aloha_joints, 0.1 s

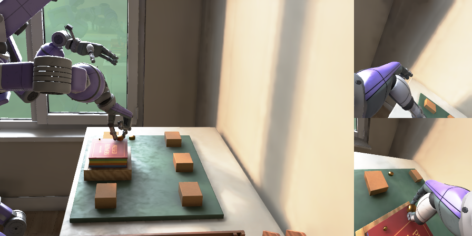R joints 140 53 -121 124 -122 49 -117, 498 -136 107, -1 -1 -100, 93 37 -1, 8, tips 14 31 124, 16 64 125, 7 44 68, -10 40 60. L joints 49 45 23 127 69 -79 73, 504 267 310, 39 -80 -45, -90 -44 0, 96, tips 15 12 123, 21 -106 124, 4 -106 125, -13 -107 122. Torso joints 376. Base. Camera 262 -1482 625, 30 90 -31, 95 -30 5
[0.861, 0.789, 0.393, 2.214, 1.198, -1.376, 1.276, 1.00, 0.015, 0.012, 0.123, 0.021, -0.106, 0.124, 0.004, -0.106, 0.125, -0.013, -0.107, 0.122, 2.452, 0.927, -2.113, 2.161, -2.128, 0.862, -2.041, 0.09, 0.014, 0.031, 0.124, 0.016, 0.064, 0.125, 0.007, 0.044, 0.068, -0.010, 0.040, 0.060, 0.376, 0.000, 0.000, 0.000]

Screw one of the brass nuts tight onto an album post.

[0.859, 0.787, 0.394, 2.213, 1.198, -1.374, 1.274, 1.00, 0.015, 0.012, 0.123, 0.021, -0.106, 0.124, 0.004, -0.106, 0.125, -0.013, -0.107, 0.122, 2.385, 0.818, -2.031, 2.198, -2.239, 1.224, -1.503, 0.00, 0.017, 0.044, 0.120, 0.018, 0.049, 0.120, 0.007, 0.044, 0.066, -0.010, 0.041, 0.058, 0.376, 0.000, 0.000, 0.000]
